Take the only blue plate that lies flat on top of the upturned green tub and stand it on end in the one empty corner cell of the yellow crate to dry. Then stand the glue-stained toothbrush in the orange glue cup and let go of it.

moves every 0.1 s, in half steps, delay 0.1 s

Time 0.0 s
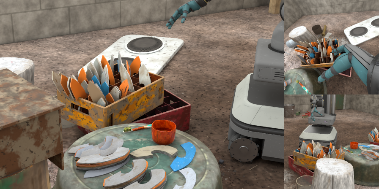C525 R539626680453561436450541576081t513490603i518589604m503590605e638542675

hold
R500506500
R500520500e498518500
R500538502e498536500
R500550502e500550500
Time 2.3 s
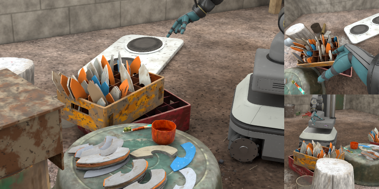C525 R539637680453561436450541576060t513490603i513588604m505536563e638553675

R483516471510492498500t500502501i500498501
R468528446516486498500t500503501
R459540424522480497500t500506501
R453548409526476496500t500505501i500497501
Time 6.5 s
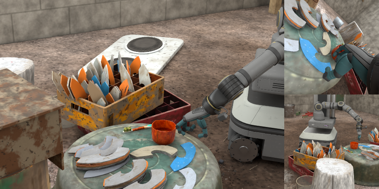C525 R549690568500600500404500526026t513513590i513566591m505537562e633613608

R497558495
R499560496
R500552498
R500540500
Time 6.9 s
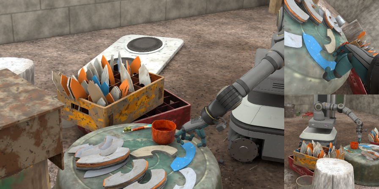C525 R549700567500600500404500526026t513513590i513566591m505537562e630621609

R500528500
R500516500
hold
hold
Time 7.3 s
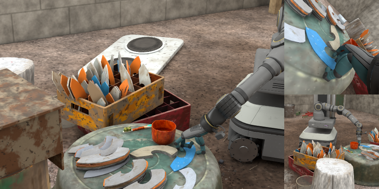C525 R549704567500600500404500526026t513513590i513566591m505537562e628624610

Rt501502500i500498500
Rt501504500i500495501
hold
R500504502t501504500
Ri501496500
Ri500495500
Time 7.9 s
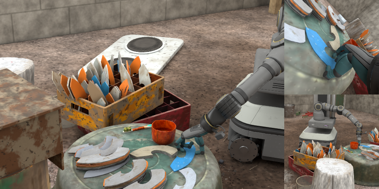C525 R548704567499600500404500526020t514517590i514562591m505537562e628624610

Rt500496500
Ri500496501
Ri500496501
Ri500496501
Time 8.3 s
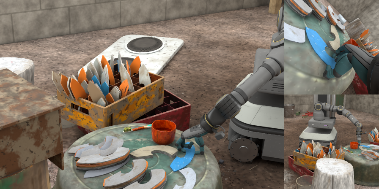C525 R548704567500600500404500526019t514515590i514557591m505537562e628624610

Ri500496501
Ri500496501
Ri500496501
Ri500498501
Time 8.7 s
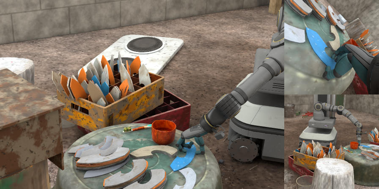C525 R548704567500600500404500526019t514514590i515553591m505537562e628624610

Rt500501500i500499499
Rt500504500i501497499m500500498
Rt500506499i501496498m500500497
hold
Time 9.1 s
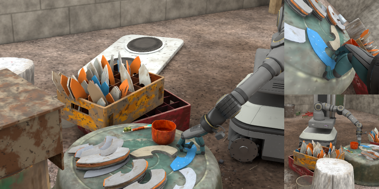C525 R549704567500600500403500526017t513516590i515554591m505537560e628624610

Rt501505499i501494498m500500497
hold
Rm500500497
hold
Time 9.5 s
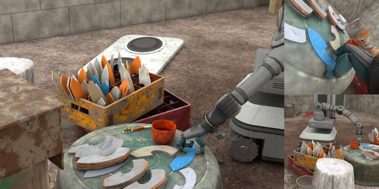C525 R549704567500600500403500526016t514517591i515554592m505537557e629624610

R501504504
R507502511500502500500t500503498m500500498
R518500522500504500500
R533498533500510500500
R545498542502518500500m500501498
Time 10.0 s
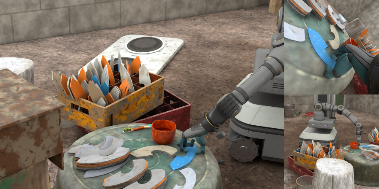C525 R551704570500600500404500528016t514517591i515554592m505537555e633621608

R552498543502528500500
R551498539502534500500
R547500534500540500500
R542500529500542500500
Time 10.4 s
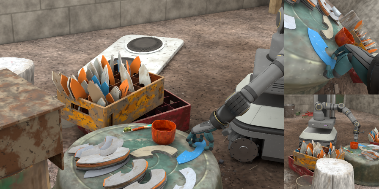C525 R559704576500600500410500543016t514517591i515554592m505538553e641618607

R537500524500542500500
R531500519501538498500
R524500513501530498500
R517500510501522498500
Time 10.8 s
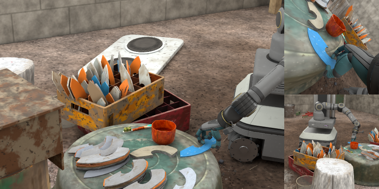C525 R567704580500600500425500566016t514517591i515554592m505538553e643619606

R508500506500512500500t500500499i500495498
Rt500499499i500496498m500500501
Ri500495498m500499502
R500498500
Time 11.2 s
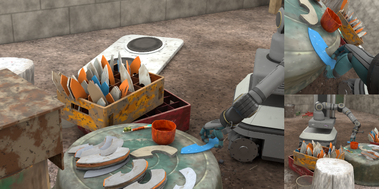C525 R568704581500600500428500570017t514516591i515553591m505537554e643619606

Ri501497499
Ri500498500
Ri500499500
Rt500499500i500501500
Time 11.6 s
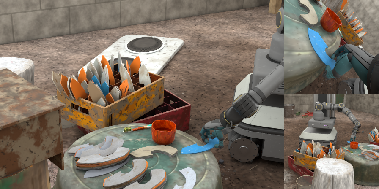C525 R568704581500600500428500570017t514515591i515553592m505537555e643619606

Ri500502500
Rt500497500i500503500
Rt499497500i499503500
Ri499506500m500500502
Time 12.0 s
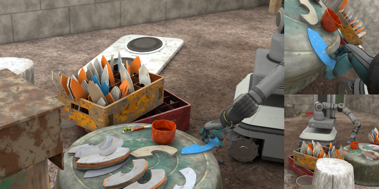C525 R568704581500600500428500570020t514513591i515555592m505537555e643619606

Rt499500500i499507500m500500504
Rt500502500m500500505
R500502502t501504500m500500505
R500504502
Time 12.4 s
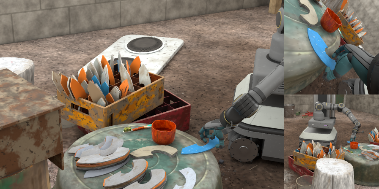C525 R568704581500600500428500570023t513514591i514562592m505537560e643619606

Rt500502500
R500504502
Re502506500
Rt501505500i501495500m500500501
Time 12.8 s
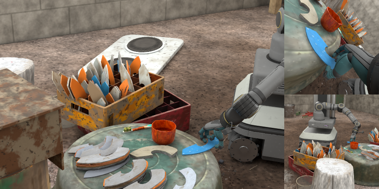C525 R568705581500600500428500570021t513516591i514563592m505537562e643619606

hold
R500498500i501495500
Rt500498500i500499500
Rt499501499i500497498m500500499
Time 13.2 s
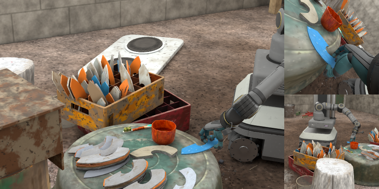C525 R568705581500600500428500570016t514519591i514559592m505537563e644620606

Rt500505498i501494497m500500497
Rt500508498i501492497
Rm500500497
Rt501508498i501491498m500500497
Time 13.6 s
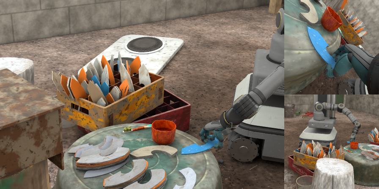C525 R568705581500600500428500570014t514520590i514556591m505537559e644620606

Rt501509497i501491497
Rt501509497m500500497
hold
hold
R500482500m500500498
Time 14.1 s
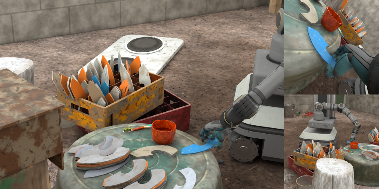C525 R568705581500600500428500570013t514521590i514556591m505537556e644620606

R500462500
R500434500
R500414502m500501498
R498400507500504498500
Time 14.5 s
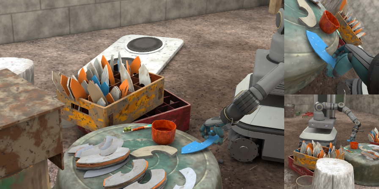C525 R568695581500600500428500570013t514521590i514557591m505537554e646613606

R494400518497512495500t501510497i502489496e508440506
R486420534493522489500t501511496i502488495
R481446550492532485500
R476468561489538482500
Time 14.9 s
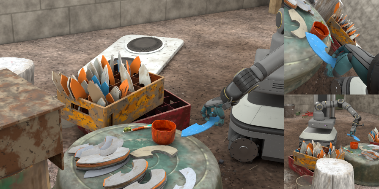C525 R566680586505600496437506577014t514521591i514556592m505538553e645603608

R477478565489542482500
R477484565489542480500
R476486563489542482500
R478484561487540482500
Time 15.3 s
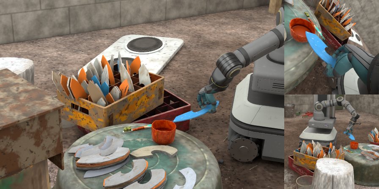C525 R563677597514598487460518590013t514521590i514556592m505538553e636598610

R480484561487540482500
R483484558487540481500
R483486556487540482500
R484484553486540483500
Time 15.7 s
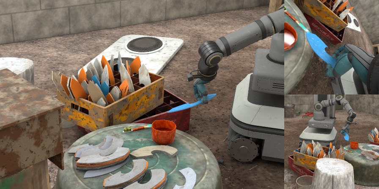C525 R560675606519595476482527595013t514521590i514556592m505538553e628594614

R488484552486540483500
R490484550486542483500
R489486548486540483500e461490526
R489486546484540485500e463492525
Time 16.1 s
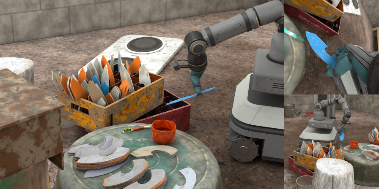C525 R558672615521590463510536593013t514521590i514556592m505538553e620591619

R489486546482540486500e463490527
R490484544482540486500
R488484542482540486500
R487484540482540486500
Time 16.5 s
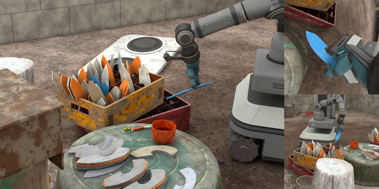C525 R556669622517584448535544583013t514521590i514556592m505538553e614589625

R487486540482540486500
R487486538480540486500
R487486538480540486500
R485486539479540489500
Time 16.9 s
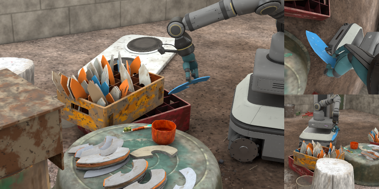C525 R553667629509576436558548565013t514521590i514556592m505538553e607587631

R485484539479540489500
R483484539479538489500
R481484540477538489500e472500536
R479486540477538491500
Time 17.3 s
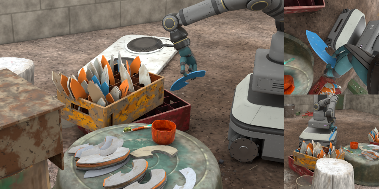C525 R550664635497566425575551542013t514521590i514556592m505538553e602586638

R479486542477540491500
R477486543477540491500
R478484544475540492500
R476484547476538494500
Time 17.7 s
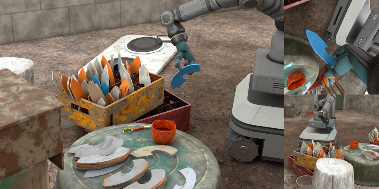C525 R546661642481556419585551515013t514521590i514556592m505538553e598586646

R477484549474538496500
R476486553474538496500e483494556
R476486555474538496500e484494562
R475484558474538496500e485494565
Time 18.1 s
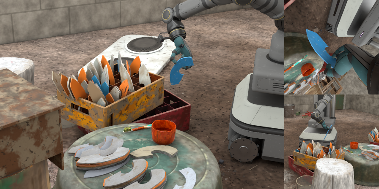C525 R541658651463544418587548487013t514521590i514556592m505538553e594585656

R475484560475538498500e490490568
R476484563473538500500
R477486567473538500500e494496569
R479484573472538503500e497498571
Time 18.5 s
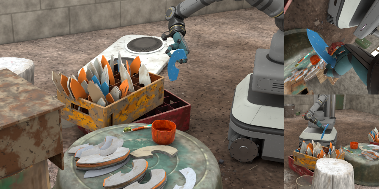C525 R536655662445531423581543459013t514521590i514556592m505538553e593584667

R482484577472538503500e499500570
R484484580472536505500e503500573
R487484583472536505500e505502573
R486484588473536507500e511504578
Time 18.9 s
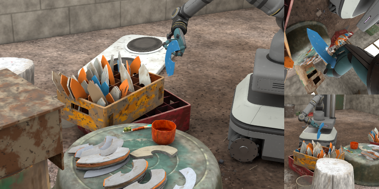C525 R532651678425516435566534433013t514521590i514556592m505538553e593584681

R482486589473536507500e510512574
R471494585475534506500
R459500576479530505500
R453510553486520503500
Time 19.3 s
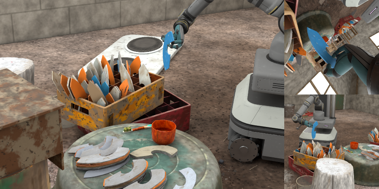C525 R527650694413503451548525416013t514521590i514556592m505538553e594588693

R454516530
R467514510
hold
hold
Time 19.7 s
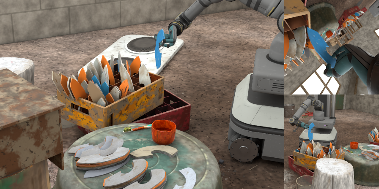C525 R521652698411501454545523414013t514521590i514556592m505538553e593594696

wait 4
R500500500
hold
hold
R493512498500504498500
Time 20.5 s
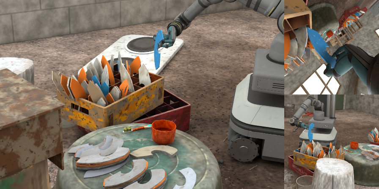C525 R521652698411502455545523413013t514521590i514556592m505538553e593594696

R485526496500508498500
R484548494500510498500
R489562497
R496576499
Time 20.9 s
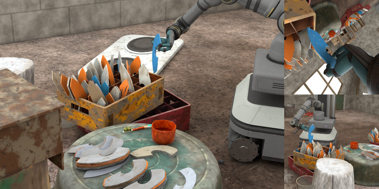C525 R519659697409502459541522411013t514521590i514556592m505538553e592598696

R498580500
R500582502e492564508
R502580501e493566504
R502572500
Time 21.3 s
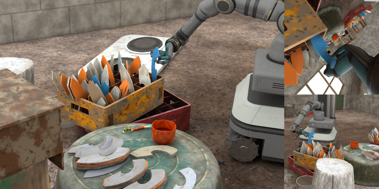C525 R518674697409502459541522411013t514521590i514556592m505538553e590610699

R500562500
R500548500
R500536500
R500522500
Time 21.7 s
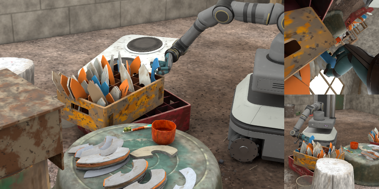C525 R518683697409502459541522411013t514521590i514556592m505538553e590619700

R500510500t499511496
hold
hold
Rt501508497i502491496
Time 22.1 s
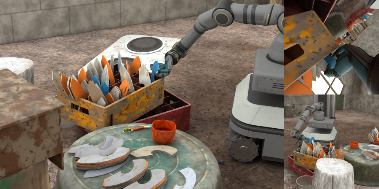C525 R518685697409502459541522411013t513521590i514557592m505538553e590620700

Rt501503499i501497499
Rt501499500i500501500
Rt500498500
Rt499497500i499501500
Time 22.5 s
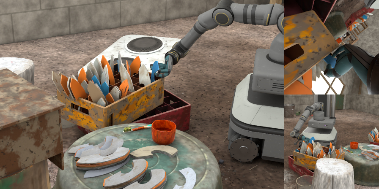C525 R518685697409502459541522411016t514520591i514559592m505538553e590620700

Rt499497500i499501500
Rt499494501i499506500m500500501
Rt500495500i499507499m500499505
Rm500498506
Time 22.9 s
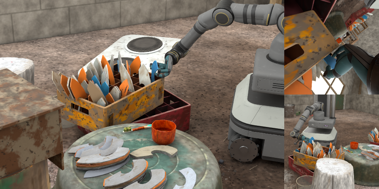C525 R518685697409502459541522411023t513514591i513564592m505537554e590620700

Rm500499506
Ri500500499m500500505
Rt500501500i500499500
hold
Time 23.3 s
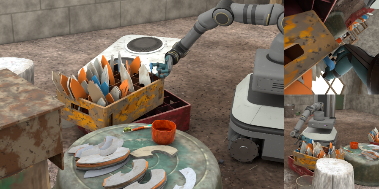C525 R518685697409502459541522411025t513513591i513565591m505536561e590620700

Rm500500501
hold
hold
R515488509
R530474515
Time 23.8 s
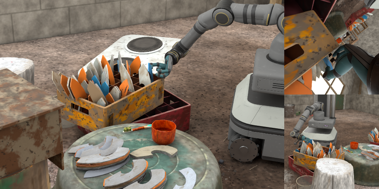C525 R519684697409502459541522411024t513514591i513565591m505536562e590619700

R547458524
R551444523
R548424521502498500500
R540408513504496501500
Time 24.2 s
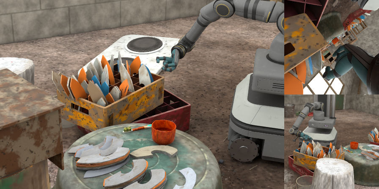C525 R527675701409503459540522411024t513514591i513565591m505536562e591607701

R524416490516490506500t500502500i500497500e517410484
R508436465525482510500t501500500i500499500
R491466445534476514500t500502500i500497500
R483486438536474514500t500499500i500501500
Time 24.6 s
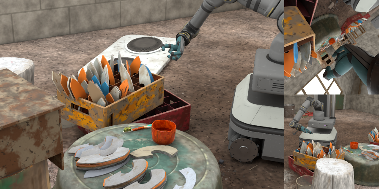C525 R530663697412504452546536419022t513515591i514563591m505536562e593593696

R478498435536474514500t500500499
R478500435536474514500t500500499i500501500
R478500435536476514500t500501500
R479502437536476514500
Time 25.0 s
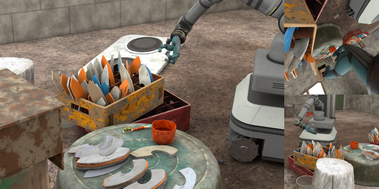C525 R526663685420510440554557437022t513515590i514564591m505536562e592589687

R479502439536476514500
R479504441536476514500t500499500e499484445
R482504443536476514500t500502500i500497500e502484442
R484506444537476516500t500501500i500499500
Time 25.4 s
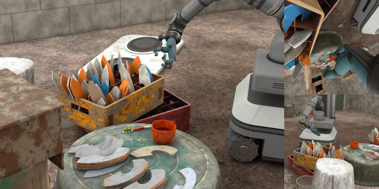C525 R522665672430519431556575464021t513516590i514562591m505536562e592586678

R485506446537476516500t500503500i500497500
R485506446536476514500t501500500i500501500
R485506448538476513500
R486508450538476513500t500499500i500501500
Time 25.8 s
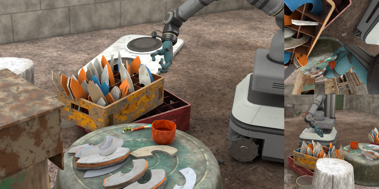C525 R520666663439530427552585491020t514517590i514563591m505536562e593584669

R486508452536476514500
R488508451536476514500
R490508451536476514500t500501500i500499500
R490508451537476516500
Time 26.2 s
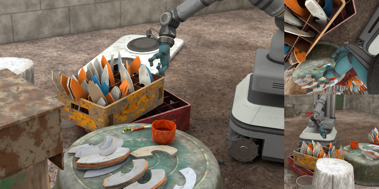C525 R518668654447542426544588518020t514517590i514562591m505536562e595583660

R491510453537476516500
R491510455537476516500
R493512456536476514500
R493512456536478514500
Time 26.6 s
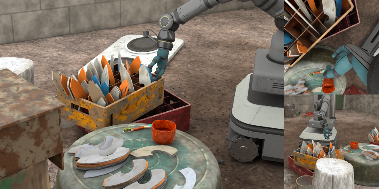C525 R516671647453553429533585541019t514517590i514562591m505536562e597583652

R495514456536478514500t500502500i500497500
R495514456537476516500t500499500i500500501e521518441
R495514456537476516500t500503499i500497499
R497514455537476516500t500499500i500499500
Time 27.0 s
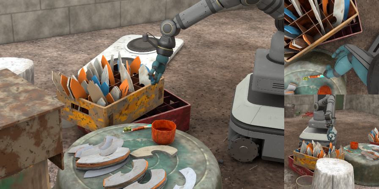C525 R516674639458564436518575563018t514518590i514560592m505536562e601585642

R500514457536476514500t500501500i500501500
R502516456536476514500i500501501
R504518456536476514500i500501500
R505520453537476516500
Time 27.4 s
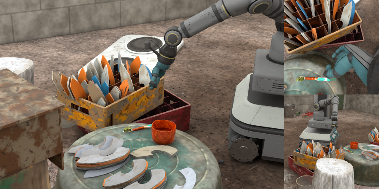C525 R516677632461575446502559580017t514519590i514561592m505536562e605590632

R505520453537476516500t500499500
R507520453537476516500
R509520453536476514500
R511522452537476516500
